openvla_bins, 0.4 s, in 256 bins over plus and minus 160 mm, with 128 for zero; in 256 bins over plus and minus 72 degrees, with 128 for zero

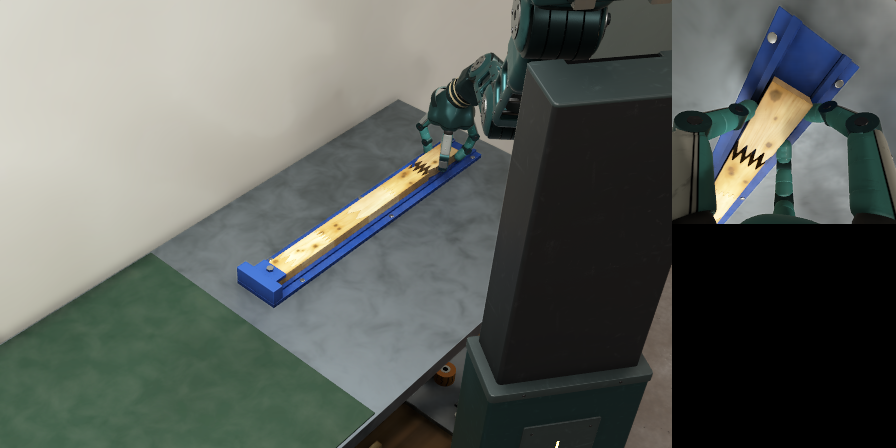R 224 -138 1982, -5 75 66, 75 46 -47, 50, tips 0 -40 152, 27 16 151, -25 15 150. Base. Camera 1193, 3 -76 -64

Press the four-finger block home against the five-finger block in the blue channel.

120 135 122 128 128 128 61 128 128 128 128 128 128 128 128 128 128 128 128
